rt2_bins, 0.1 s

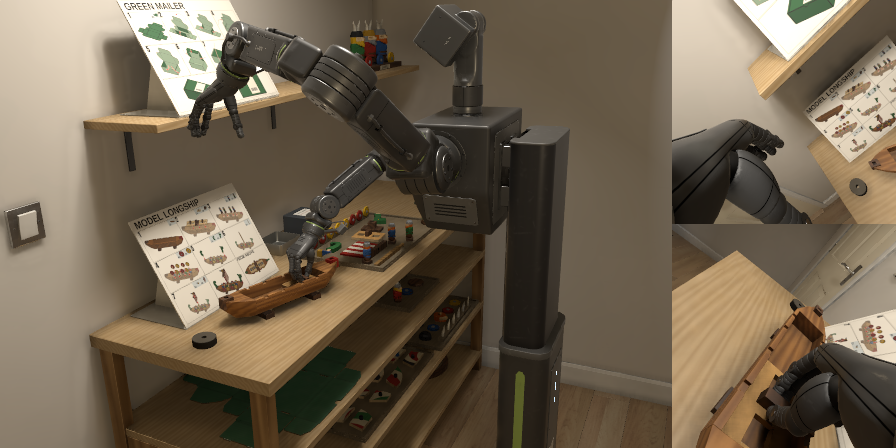R 514 -30 896, 1 3 -100, 32 95 3, 7, tips 13 29 104, 19 49 105, 6 49 105, -9 36 47, -18 35 43. L 474 315 1354, 0 0 -100, -100 0 0, 81, tips 13 10 103, 18 -89 104, 3 -90 105, -11 -90 102, -24 -88 86. Base. Camera -377 1375 1574, 46 -83 -30, -88 -47 -4

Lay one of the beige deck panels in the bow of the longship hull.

0 128 128 128 128 128 128 225 128 128 128 128 129 128 128 129 128 128 128 128 128 128 128 128 128 128 128 128 128 0 128 128 128 128 128 128 128 128 128 128 128 128 128 128 128 128 128 128
